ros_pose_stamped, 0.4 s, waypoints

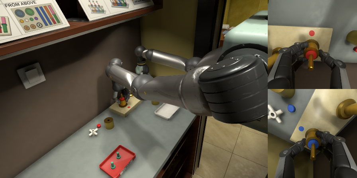R 718 -217 71, -1 -1 -100, 73 68 -1, 33, tips 0 -24 145, 23 18 145, 0 27 147, -23 16 145. L 696 18 71, -1 1 -100, -7 100 1, 34, tips 0 24 144, 23 -20 145, 0 -28 147, -23 -16 145. Base. Camera 13 564 664, 62 -60 -51, -73 -68 -9
right_pose: {position: {x: 0.7176, y: -0.2172, z: 0.0709}, orientation: {x: -0.398, y: -0.917, z: 0.008, w: 0.000}}
right_gripper: {position: 0.0333}
right_thumb: {thumb_x: 0.0000, thumb_y: -0.0239, thumb_z: 0.1453}
right_index: {index_x: 0.0230, index_y: 0.0176, index_z: 0.1448}
right_middle: {middle_x: 0.0000, middle_y: 0.0271, middle_z: 0.1469}
right_ring: {ring_x: -0.0230, ring_y: 0.0157, ring_z: 0.1448}
left_pose: {position: {x: 0.6963, y: 0.0177, z: 0.0711}, orientation: {x: 0.033, y: -0.999, z: -0.003, w: 0.006}}
left_gripper: {position: 0.0341}
left_thumb: {thumb_x: 0.0000, thumb_y: 0.0236, thumb_z: 0.1444}
left_index: {index_x: 0.0230, index_y: -0.0196, index_z: 0.1452}
left_middle: {middle_x: 0.0000, middle_y: -0.0283, middle_z: 0.1465}
left_ring: {ring_x: -0.0230, ring_y: -0.0158, ring_z: 0.1447}
base: {forward: 0.0000, left: 0.0000, turn_left: 0.000}

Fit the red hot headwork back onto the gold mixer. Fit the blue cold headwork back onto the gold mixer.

right_pose: {position: {x: 0.7146, y: -0.2148, z: 0.0695}, orientation: {x: -0.721, y: -0.693, z: 0.008, w: -0.002}}
right_gripper: {position: 0.0182}
right_thumb: {thumb_x: 0.0000, thumb_y: -0.0121, thumb_z: 0.1417}
right_index: {index_x: 0.0230, index_y: 0.0148, index_z: 0.1440}
right_middle: {middle_x: 0.0000, middle_y: 0.0088, middle_z: 0.1415}
right_ring: {ring_x: -0.0230, ring_y: 0.0153, ring_z: 0.1447}
left_pose: {position: {x: 0.6992, y: 0.0178, z: 0.0683}, orientation: {x: -0.348, y: -0.937, z: 0.002, w: 0.008}}
left_gripper: {position: 0.0192}
left_thumb: {thumb_x: 0.0000, thumb_y: 0.0115, thumb_z: 0.1405}
left_index: {index_x: 0.0230, index_y: -0.0160, index_z: 0.1445}
left_middle: {middle_x: 0.0000, middle_y: -0.0117, middle_z: 0.1424}
left_ring: {ring_x: -0.0230, ring_y: -0.0163, ring_z: 0.1443}
base: {forward: 0.0000, left: 0.0000, turn_left: -0.001}
